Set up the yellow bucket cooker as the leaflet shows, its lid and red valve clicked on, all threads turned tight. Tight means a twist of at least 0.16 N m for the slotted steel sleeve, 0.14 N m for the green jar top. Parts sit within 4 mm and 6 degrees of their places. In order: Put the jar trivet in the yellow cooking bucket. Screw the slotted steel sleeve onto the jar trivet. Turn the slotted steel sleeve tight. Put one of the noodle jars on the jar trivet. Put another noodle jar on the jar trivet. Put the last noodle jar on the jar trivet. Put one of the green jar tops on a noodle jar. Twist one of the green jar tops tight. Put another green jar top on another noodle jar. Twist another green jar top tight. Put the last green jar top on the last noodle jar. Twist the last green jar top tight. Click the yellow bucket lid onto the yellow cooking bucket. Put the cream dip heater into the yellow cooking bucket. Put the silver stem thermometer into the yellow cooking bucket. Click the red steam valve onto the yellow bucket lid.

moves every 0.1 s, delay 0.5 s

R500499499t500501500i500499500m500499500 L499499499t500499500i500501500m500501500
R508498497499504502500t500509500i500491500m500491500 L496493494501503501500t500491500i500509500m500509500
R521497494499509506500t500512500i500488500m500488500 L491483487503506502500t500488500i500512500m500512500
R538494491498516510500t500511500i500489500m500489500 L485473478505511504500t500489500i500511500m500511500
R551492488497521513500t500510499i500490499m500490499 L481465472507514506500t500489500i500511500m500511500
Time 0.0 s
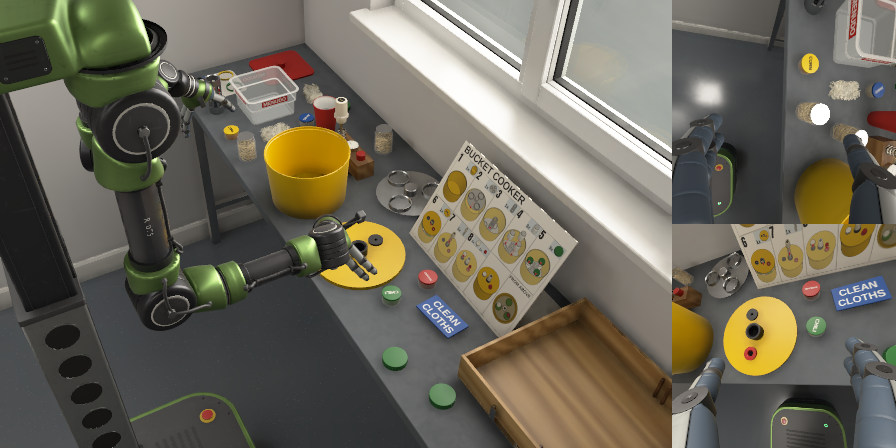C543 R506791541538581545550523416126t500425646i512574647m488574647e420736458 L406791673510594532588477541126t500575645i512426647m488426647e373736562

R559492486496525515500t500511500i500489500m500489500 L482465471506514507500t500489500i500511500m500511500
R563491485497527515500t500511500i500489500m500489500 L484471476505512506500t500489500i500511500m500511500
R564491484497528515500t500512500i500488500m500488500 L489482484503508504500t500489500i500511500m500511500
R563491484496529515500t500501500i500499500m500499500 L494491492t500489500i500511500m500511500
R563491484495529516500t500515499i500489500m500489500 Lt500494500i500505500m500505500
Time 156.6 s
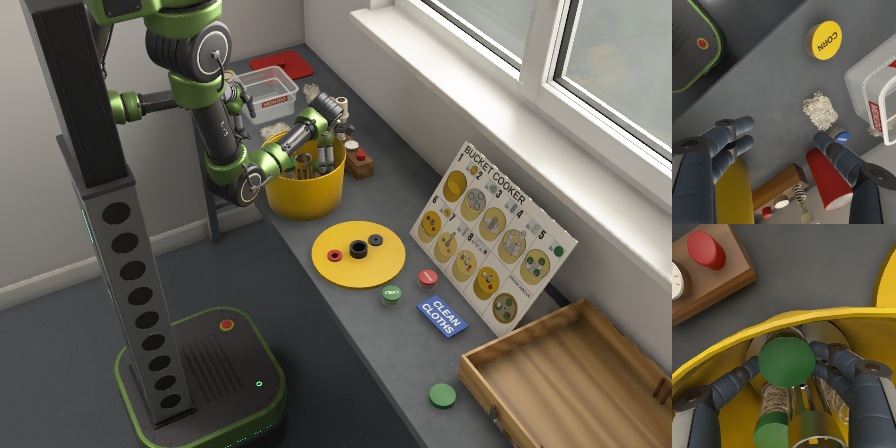C543 R488814649502600499510499400047t500470643i512534646m488533645e440757562 L431809691527594522522471593065t500541645i512460647m488460647e336747625

R498507497t500512497i500489499m500490499
R498502497t500499500i500500501m500500501
R499501497t500498500i500502500m500502500
Rt500498500i500503500m500503500
Rt500497500i500503500m500504500
R499500498t500494501i500505500m500505500
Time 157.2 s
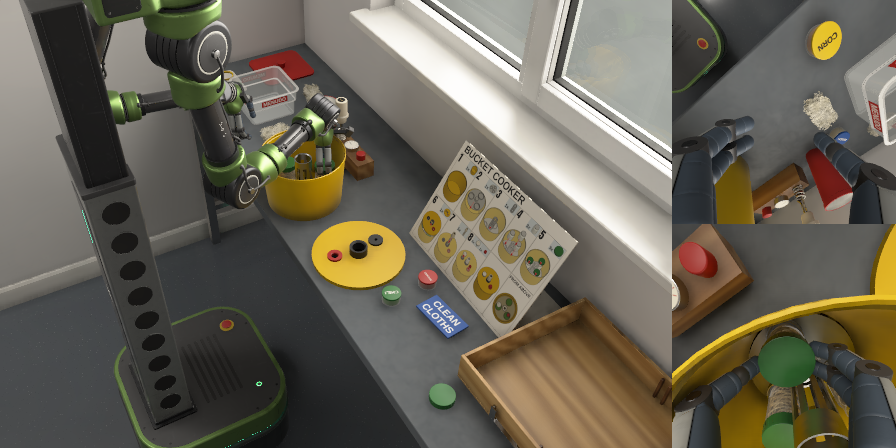C543 R488814649502600500503500400047t500469643i512534646m488533645e439757561 L431809691527594523522471593065t500541645i512460647m488460647e336747625

Rt500492502i500503500
R499497499t500494502
R500485500t500498502m500501501
R500470499500498499500t500500501i500500501
R500457493501490494500
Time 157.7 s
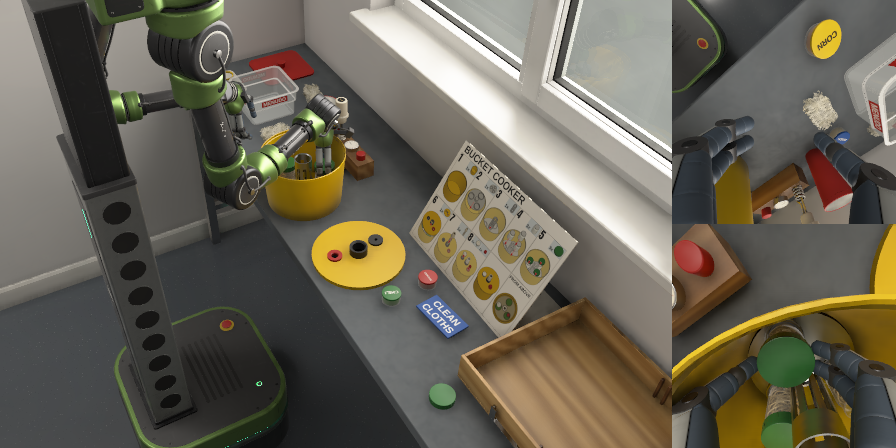C543 R488814649501600500502500400054t500465643i512538646m488537646e438757560 L432809691527594522522471593065t500541645i512460647m488460647e336747625

R500450485501480488500
R503451471501472484500
R506456459500468483500
R509467447498468483500
R512477440497469483500
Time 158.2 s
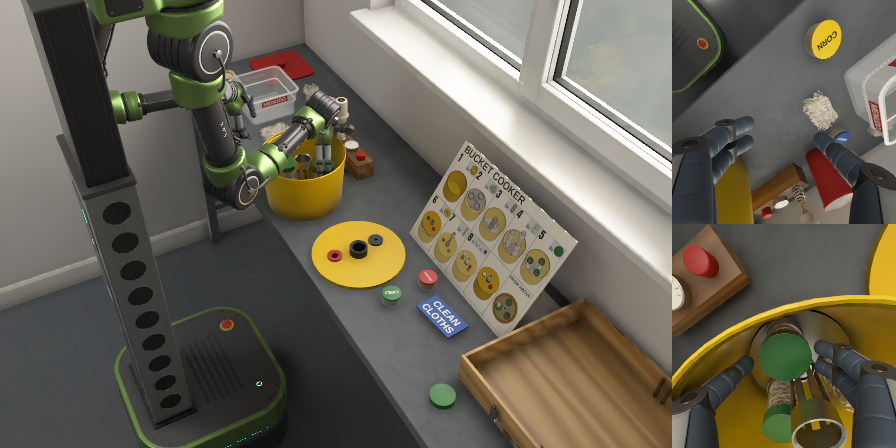C543 R488810649501600500503500400065t500458646i512540646m488541646e438757560 L432809691527594522522471593065t500541645i512460647m488460647e336747625

R514486435495471483500
R516494434494472484500
R518501434492473484500
R520507435490474485500
R521513436489476485500
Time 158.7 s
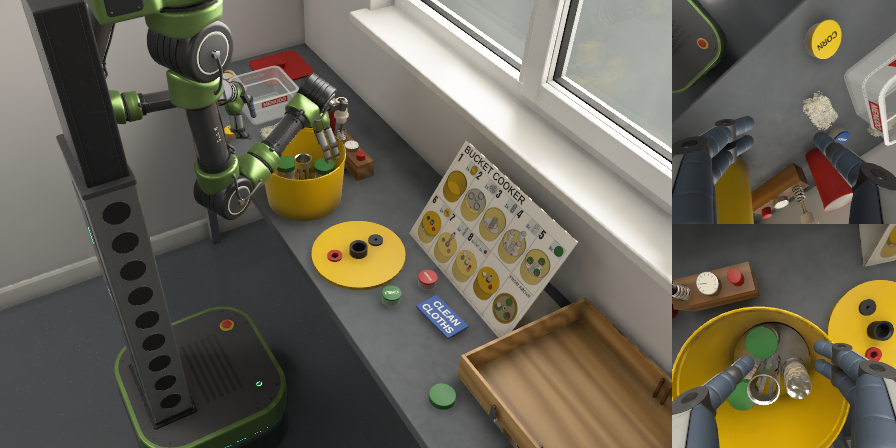C543 R490790636522597505540496408065t500459646i512540647m488541647e433758552 L432809691527594522522471593065t500541645i512460647m488460647e336747625

R523517437488477486500
R524521438486477487500
R525523439485478488500
R525524440483478489500
R526525441482478491500
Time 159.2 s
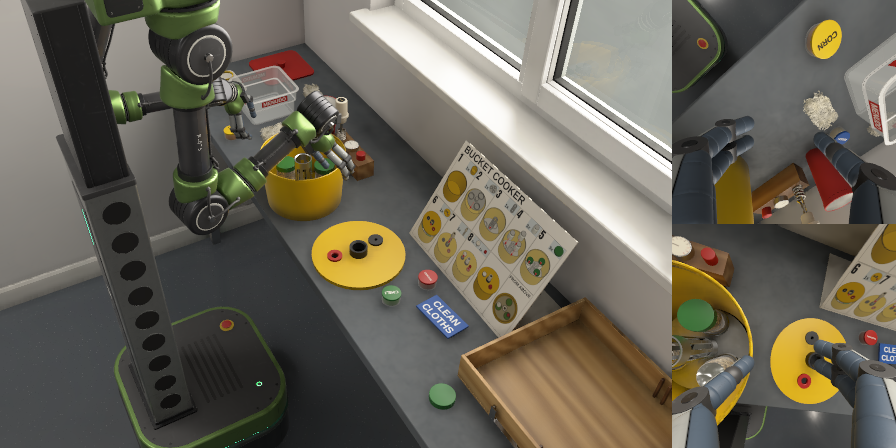C543 R498787608542590510571475434065t500459646i512540647m488541647e421758541 L432809691527594522522471593065t500541645i512460647m488460647e336747625

R527525441481478493500
R527524440480478495500
R528521439479477497500
R528519439478476500500
R528516438478475503500
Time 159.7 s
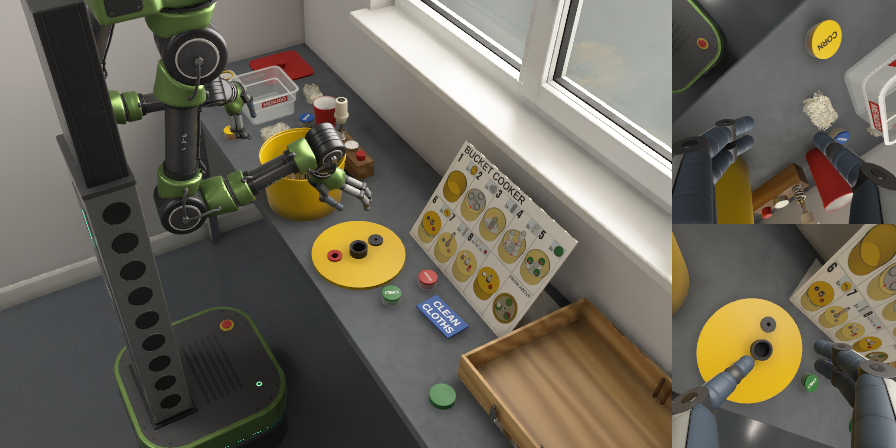C543 R508795581555583511581451468065t500459646i512540647m488541647e412756542 L432809691527594522522471593065t500541645i512460647m488460647e336747625

R528513438478474505500
R529511437478473507500
R529509437478472508500
R529507436479471510500
R528506436480471511500
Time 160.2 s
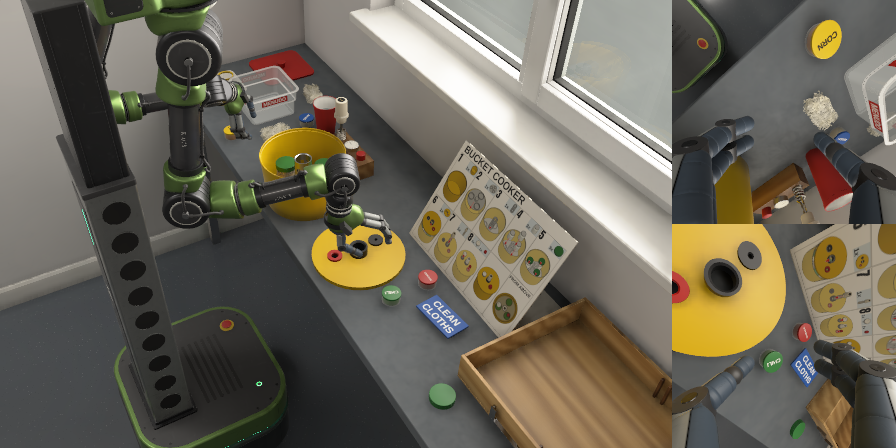C543 R519805555557582507581442513065t500459646i512540647m488541647e416757547 L432809691527594522522471593065t500541645i512460647m488460647e336747625

R528506436481470512500
R528506436483469512500
R529506436485468512500
R528506436486467512500
R528507436488465512500
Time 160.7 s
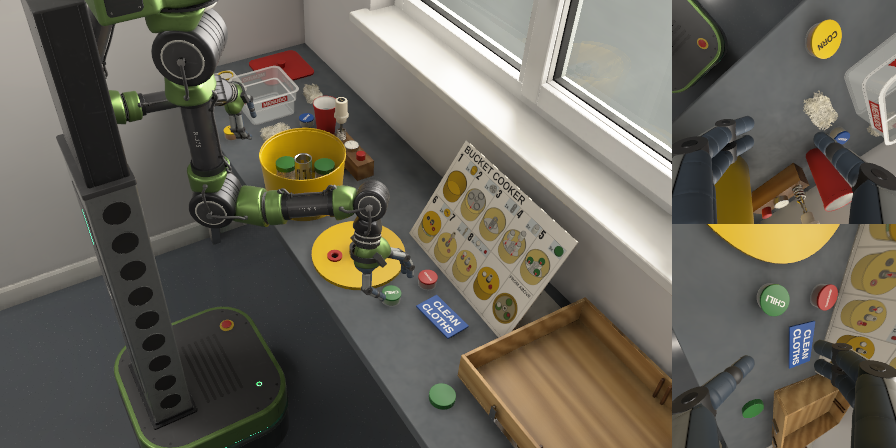C543 R531809528546589503570462560065t500459646i512540647m488541647e432758548 L432809691527594522522471593065t500541645i512460647m488460647e336747625

R528509437489464512500
R526510441491462512500
R524510447493461512500
R519511457495461512500
R515511467497463511500
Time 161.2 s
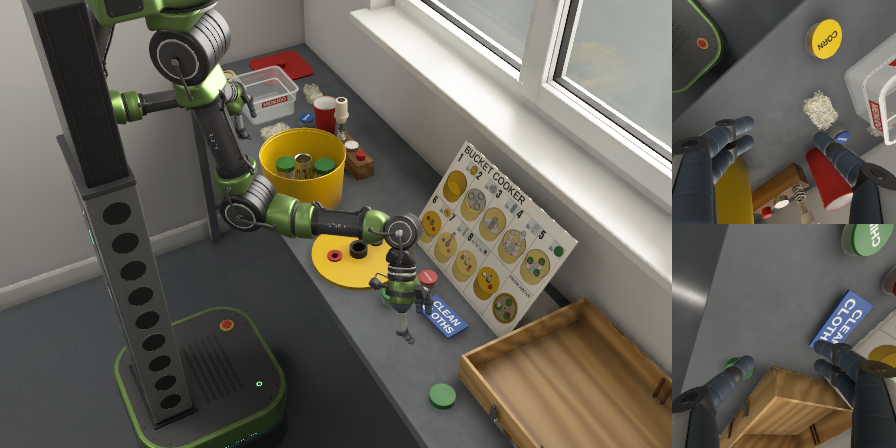C543 R543812501529596500537489592065t500459646i512540647m488541647e450756542 L432809691527594522522471593065t500541645i512460647m488460647e336747625

R509510480498471509500
R505508490499480507500
R501505497499489504500
hold
R499500500500498500500
